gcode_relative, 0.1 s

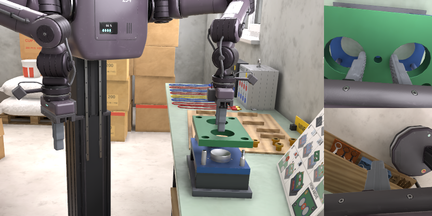R 370 -300 167, 0 0 -100, -100 0 0, 0. L 484 165 175, 0 0 -100, 80 -61 0, 40. Base. Camera 1185 -591 491, -77 58 -26, 60 80 3

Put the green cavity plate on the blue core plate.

T1 G91 G1 X0.0 Y0.0 Z0.0 A0.0 B0.0 C0.0 S0.4
T2 G91 G1 X0.0 Y0.0 Z0.0 A0.0 B0.0 C0.0 S30.4
